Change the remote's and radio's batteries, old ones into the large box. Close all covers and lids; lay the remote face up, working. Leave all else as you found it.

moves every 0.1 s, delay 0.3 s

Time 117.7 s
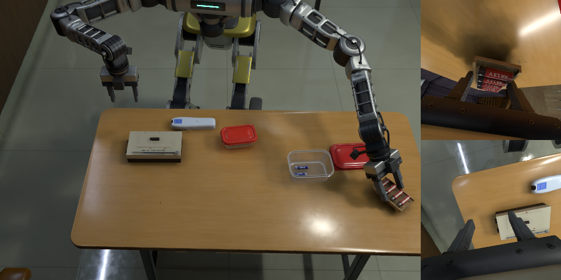C550 R425770521500600500600500499066e377728573 L636799445538577448581499558066e609737543

L441483516500533500500
L441485517500532501500
L441487517500531501500e505492508
L441488518500531500500e502494502
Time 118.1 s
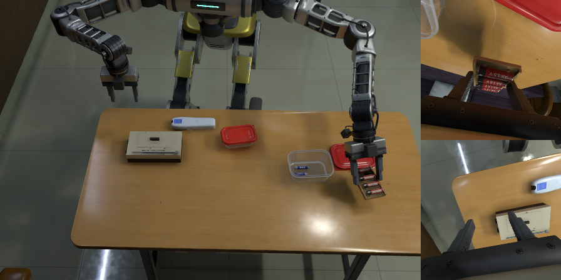C550 R425770521500600500600500499066e376728573 L610788451506577436600499509066e619731557

L441489518500531500500e500497499
L441491519500531501500
L440493520500532501500
L440495521500534500500
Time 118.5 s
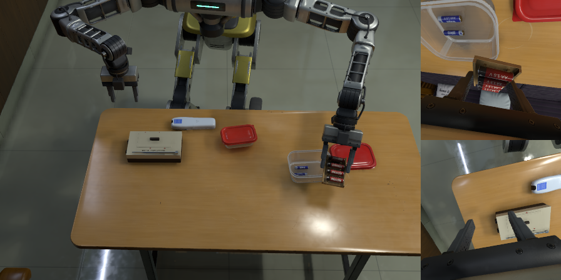C550 R425770521500600500600500499066e377728573 L588783458481577439595499469066e620728559

L441498521500537500500
L444501521500538500500
L455503518500534501500
L468503514500526501500
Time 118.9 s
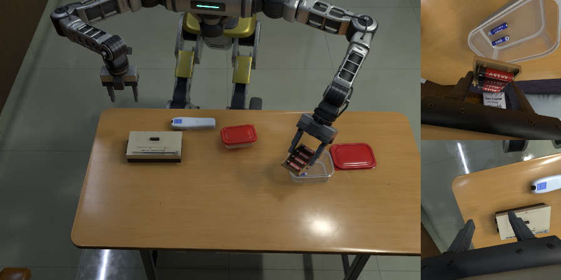C550 R425770521500600500600500499066e377728573 L562780466454577455570499428066e619729555

L484502507500514500500
L495501502
hold
hold
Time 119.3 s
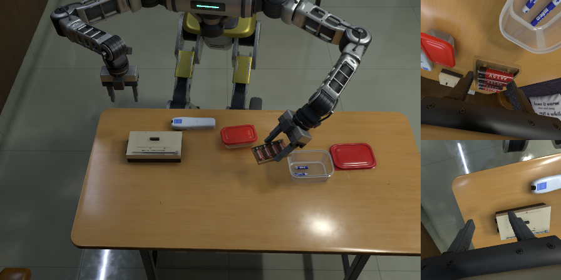C550 R425770521500600500600500499066e377728573 L542782474438577483527500404066e612734546

hold
B499500499
B490500490
B476501475
L499498501 B464501463
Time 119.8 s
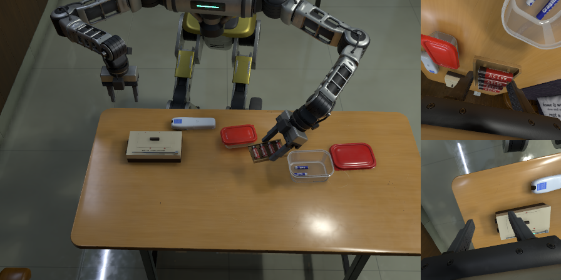C550 R425770521500600500600500499066e377728573 L541782475438577485523500403066e611734545

B461501461
R499500501 B469501469
R500500500 B486500484
L501500499 B506500489
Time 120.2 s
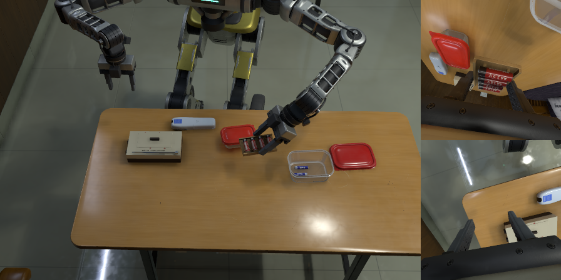C550 R420770542500600500599500490066e376728598 L530782484437577491514500401066e607734547

B523500480
B532499469
L499501500500501500500 B530499469
L499500500 B518500481
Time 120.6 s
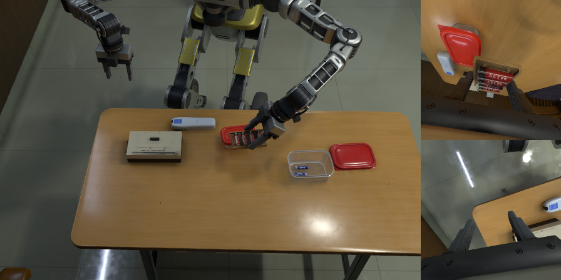C550 R417770547500600500599500485066e376728606 L525782485436577493510500400066e605734547

L501499500
hold
hold
hold
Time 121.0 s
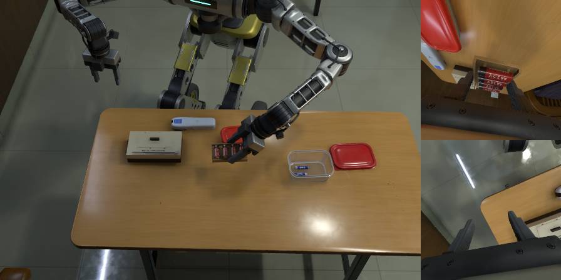C550 R408770543500600500598500478066e371728605 L511782473436577499501500400066e595735527

hold
hold
L497508500
L494517501
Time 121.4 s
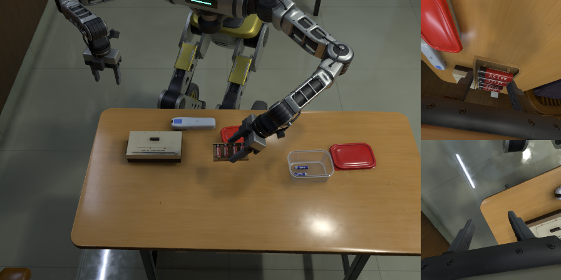C550 R408770544500600500598500478066e371728605 L511782474436577499502500400066e595734528

L491530501500501500500
L489537501
L489536501500501501500
L493529501
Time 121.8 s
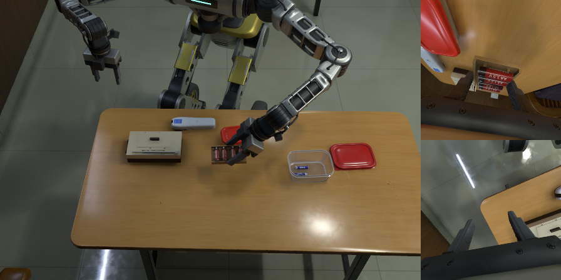C550 R408770544500600500598500478066e371728605 L510787474436577499502500400066e594736527

L497519500500500500500
L499511500
L500506500
L500504500500500500515
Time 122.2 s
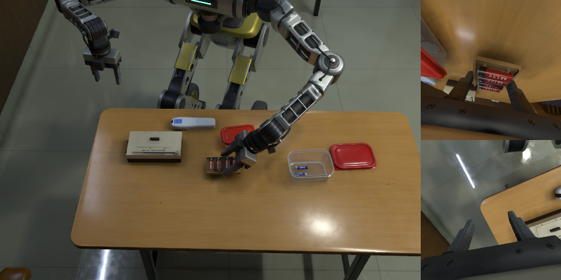C550 R408770544500600500598500478066e371728605 L506802475436576500500500400066e590743526

L500502500
hold
hold
hold
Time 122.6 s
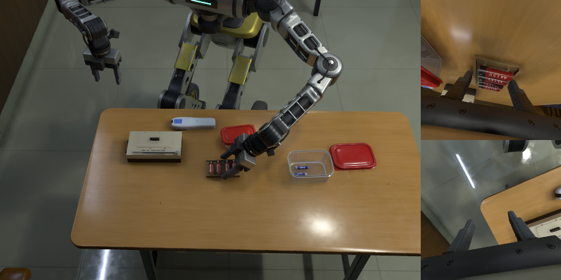C550 R408770544500600500598500478066e371728605 L506804474436577500500500400081e589744526

hold
R503503492496490500500 L500493500
R506506482492479500460 L498486501500500499500
R512510470487467500460 L490479504500500496500e498487494
R517514459483458498460 L480476509500500493460
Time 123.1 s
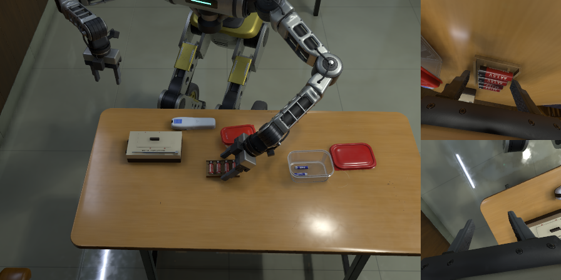C550 R408770543500600499598500480066e371728605 L506804475436577500500500400081e589744526

R521516453482454495474 L469477513500500489460
R523517451483453492500 L462482516500501486460
R524517452485454489500 L459486517500501486488
R524516454487456487500 L459490518500500487500
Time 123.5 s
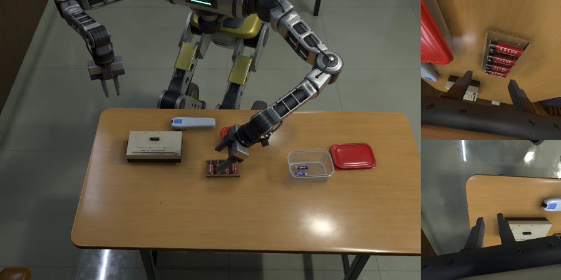C550 R414776529508598480594499533026e373732602 L499795477442581499500500400057e588740523

R522514461489461487500 L463493516500500488500
R519511469492464487500 L467494514500500489500e458489486
R516509474494467487500 L467495514500500490500
R513507479496471489500 L462495516500500488500
